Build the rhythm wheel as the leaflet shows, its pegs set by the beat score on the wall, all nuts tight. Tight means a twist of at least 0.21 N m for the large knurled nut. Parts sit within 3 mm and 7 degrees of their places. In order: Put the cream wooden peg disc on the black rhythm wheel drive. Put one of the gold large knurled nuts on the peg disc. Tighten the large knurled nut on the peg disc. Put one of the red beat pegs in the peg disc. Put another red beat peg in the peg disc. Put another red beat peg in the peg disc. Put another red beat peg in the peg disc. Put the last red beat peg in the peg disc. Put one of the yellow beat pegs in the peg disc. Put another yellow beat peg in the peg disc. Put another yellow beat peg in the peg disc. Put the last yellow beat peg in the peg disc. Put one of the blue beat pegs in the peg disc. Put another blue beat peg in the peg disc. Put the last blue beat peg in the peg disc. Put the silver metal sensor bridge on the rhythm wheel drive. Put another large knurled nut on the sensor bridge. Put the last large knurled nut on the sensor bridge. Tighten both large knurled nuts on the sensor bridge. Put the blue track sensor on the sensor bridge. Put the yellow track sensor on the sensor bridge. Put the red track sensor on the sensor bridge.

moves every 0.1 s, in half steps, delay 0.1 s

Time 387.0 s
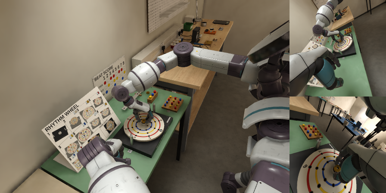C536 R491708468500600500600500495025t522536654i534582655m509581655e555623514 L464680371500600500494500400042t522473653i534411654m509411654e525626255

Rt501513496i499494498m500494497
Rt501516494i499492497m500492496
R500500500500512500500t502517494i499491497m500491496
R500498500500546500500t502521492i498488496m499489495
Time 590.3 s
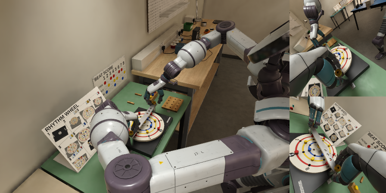C536 R510699501500600501401501488037t521529653i534587654m509587654e629607558 L474700434500600498443499418037t521470653i534414654m509413654e486617313

R499502503497448499500e494482496 L501500497504448500500e512492471
R498502501497450499500e496514502 L502502499502450499500e514476466
R497500499497448499500e501546506 L502500499503450501500
R498500501497448499500e504572509 L501496502503450501500
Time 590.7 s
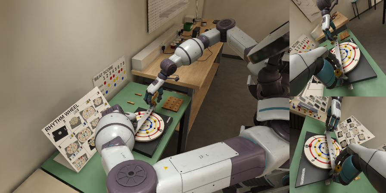C536 R510699501500600501412500453037t521529653i534586654m509587654e629604558 L475700433501600499477499403037t521470653i534414654m509413654e489612306

R498502501497448499500e496574506 L503498501503450501500
R500504500497450499500 L504502498500450500500e507472491
R497498499498450501500e487522499 L502498499500450500500e506502484
R497500499500446500500e484506498 L502502499500448500500e504538479
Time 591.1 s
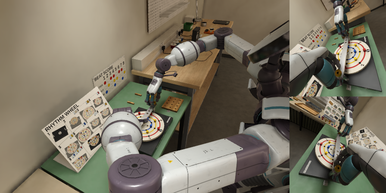C536 R510699501500600500434500424037t521529653i534586654m509587654e628617559 L475700434501600500512499401037t521470653i534414654m509413654e491604303

R496498500499444498500e455526491 L500502500501444502500e504562479
R496502500500442496500 L500502500501444502500e500572485
R494502502499438498500 L498500501501438502500e498564494
R496500502499428498500 L499500503501430502500
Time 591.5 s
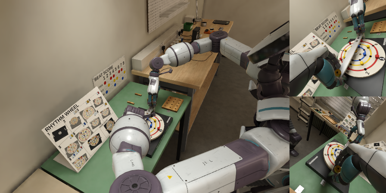C536 R510699501499600500469500405037t521529653i534586654m509587654e620622557 L475700434501600500549499413037t521470653i534414654m509413654e491614300

R497500499501422497500e418508472 L502500504501422502500
R497502499501412497500 L503502501498412501500
R496500500501402497500e401500458 L501502502498402501500e469512590
R495500498503398497500e399488452 L501502502498398501500
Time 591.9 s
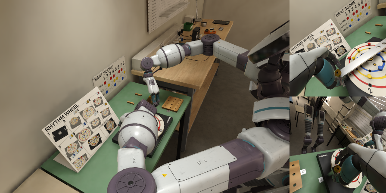C536 R509699501499600499526499404037t521529653i534586654m509587654e606625553 L475700434501600501589499454037t521470653i534414654m509413654e488621306

R495498498504396498500e402474451 L500500504496398502500e470500617
R497498499504396498500e413476450 L501502502496398500500e473504620
R497496499504404498500 L503502501496396500500e480504620
R499498498506438498500 L503502503496396500500e485472617
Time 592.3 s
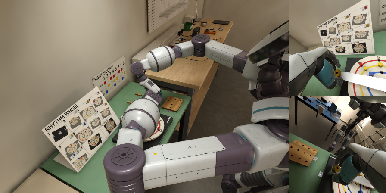C536 R509699501499600498584500446037t521529653i534586654m509587654e588622544 L475700434501600502597499524037t521470653i534414654m509413654e483622326

R499498498506474498500 L502500504496404500500e493434614
L502496504494438501500e498438581
hold
R500500500
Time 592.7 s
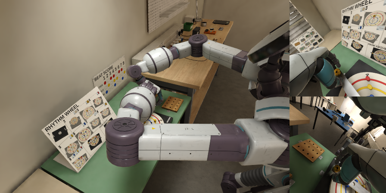C536 R509699501500600499593500463037t521529653i534586654m509587654e582620540 L475700435499600501570500571037t521470653i534414654m509413654e481614345

hold
L499500498499500498500
hold
hold
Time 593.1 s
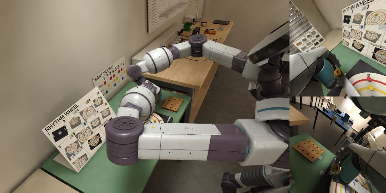C536 R509699500500600500593500463037t521529653i534586654m509587654e582620540 L475700434500600500570500572037t521470653i534414654m509413654e481613347

R501502502
hold
hold
hold
hold
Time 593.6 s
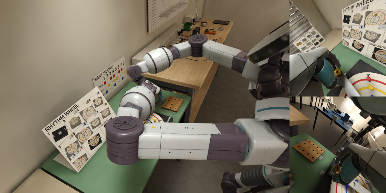C536 R509699501500600500593500463037t521529653i534586654m509587654e582620540 L475700434500600500570500572037t521470653i534414654m509413654e481613347

Rt500504500i500497500m500497500 Lt500497500i500502500m500503500
Rt500507500i500493500m500494500 Lt500494500i500505500m500507500
Rt500505500i500490500m500491500 Lt500490500i500509500m500510500
Rt500505500i500495500m500495500 Lt500496500i500509500m500505500
Rt500504500i499500500m500495500 Lt500497500i500504500m500499499
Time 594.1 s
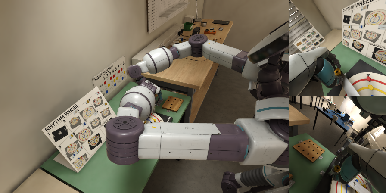C536 R509699501500600500593500463026t521535653i534581655m509581654e582620540 L475700435500600500570500572026t522465653i534418654m509419655e481613347

Rt500504500 Li500500501m500502499
Rt500502499i499496499m500499499 Lt501490498i499504499m500507498
Rt501510497i499491498m500495498 Lt502479494i498510497m499513496
Rt502520493i499486497m499490496 Lt503472489i498514494m499517493
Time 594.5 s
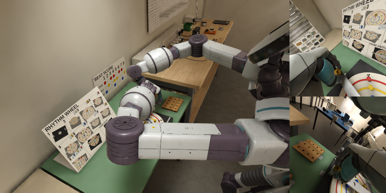C536 R509699501500600500593500463021t521538653i533581655m509578655e582620540 L475700434500600500570500572020t522461653i534422655m509419655e481613347

Rt503526490i498484495m499487494 Lt502475490i498513495
R501500502500522500500 L502500499500522500500t502475491i498513496m499517494
R501500502500560500500t503523492m500489495e534506523 L502500499500560500500t501478493i498512497m499515495e504478455
R502500504501590502500t502516496i498488497m500492498 L502500499500590500500i499511497
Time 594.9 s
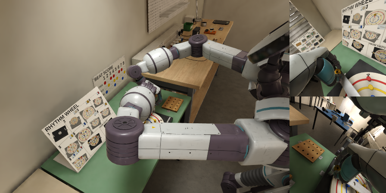C536 R509699501500600500591500458016t521541652i534578655m508576653e583621540 L475700434500600500573500568016t522459652i533424654m509421654e481613346

R503500503501602502500t502518494m500492497e575508544 L502500499501600502500t501478493e509474409
R503502503499604503500t502520494i498487496m499491497e590504548 L502500499503602501500t501479493i499510497
R502502504498604501500 L501500497502604499500t501482494i498508498m499512496
R503502503498604501500t503517495i498489497m500493497e602498545 L499500498502604499500t501484495i499506498m500511496e528492388
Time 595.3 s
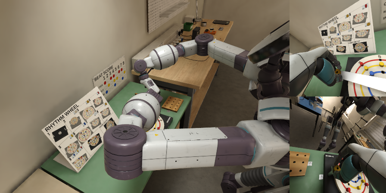C536 R509699501500600501545501411016t521540653i535578655m509576654e596622548 L475700434500600499600500508016t522460653i534425654m509422655e483608330

R505502502499606503500t503515495i498491497 L499500498502602499500t500486495i499505498m500510496
R505502502499600503500t503514496m500495498e602482534 L499500498502598499500t500487496i499504498m500508496e527492406
R505502502499590503500t503513496i498492497 L497500499504590498500t500488497i499503499m499508497
R504502500499582503500e573472519 L497500499504580498500t500484496i499505499m499509497e522482449
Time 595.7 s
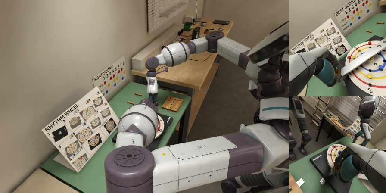C536 R509699502501600501475501403017t521539653i535577655m509576654e615620556 L475700434500600498581499441017t522461653i534425654m509422655e488606310

R504502500500570504500t503514496i498491498m500494498 L497500499504568498500t501480494i499507498m500511496
R504502500499558503500t503517495i498490497m500493497e533486505 L497500499502558499500t500479493e510462493
R504502500499550503500t503518495i498489497m500492497e535470505 L496500500501550497500t500482494i499506498m500510496e507458506
R504502500499550503500t503517495m500493497 L496500502501548497500t500484495i499505498m499509496
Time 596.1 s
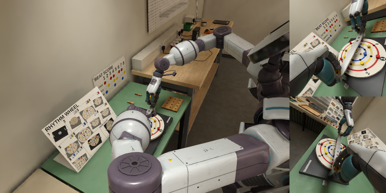C536 R510699501501600500431501428017t521539653i534578655m509576654e626615559 L475700434499600499542500409017t522461653i533425654m509422655e491601304

R504502500501550502500 L496500502502546499500t499485495e499500503
R504504500502548499500t503515496e516488502 L496500502502546499500i499504499e496538491
R504504498502546499500e517514504 L494500502502546499500t499482495i499505499e492566486
R504504498502548499500t503514496i498490497m500493498 L496498502501548497500t500480494i499506498m500510496e494580485
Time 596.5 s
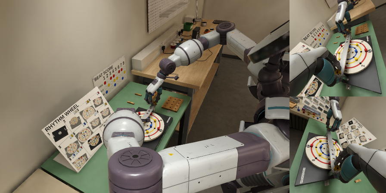C536 R510699501500600500411500455017t521540653i534578655m509576654e630609559 L475700433499600500510500401017t522461653i533425654m509423654e491600305

R504504498501550502500m500494498 L496498502499550498500
R504504498503558501500t503513496 L494500502500556500500t499481494
R504502498503564501500t503512496 L495498504500562500500t499482494
R504502498503570501500t503512497i498490497 L495500504499568498500e482536545
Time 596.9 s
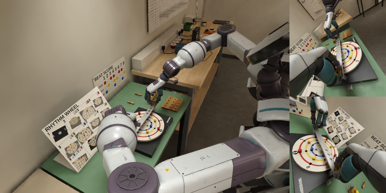C536 R510699501500600500401500489017t521540653i534578655m509577654e632613560 L475700433499600500474499403017t523461653i533425654m509423654e489613304

R503502497500580500500 L495500504499580498500
R503502497502590499500t503513496i498489496m499493497 L497500503499590498500e475524583
R500502496502598499500i498489497 L498500505499596498500
R500500496504602500500e393510470 L496498506498600501500t497481494e476510606
